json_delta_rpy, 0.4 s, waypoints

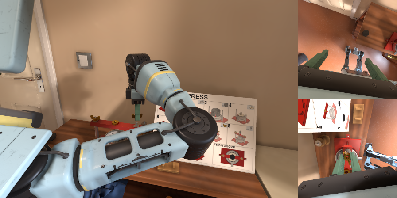R 440 -386 193, 0 0 -100, -98 -21 0, 18. L 388 191 351, 0 0 -100, 0 -100 0, 110. Base. Camera -105 -489 484, 93 10 -36, 12 -99 4

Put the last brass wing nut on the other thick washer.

{"right": {"position": {"x": -0.2, "y": 3.2, "z": -19.3}, "rotation": {"roll": 0.1, "pitch": 0.0, "yaw": 0.0}, "grip": 0.00}}
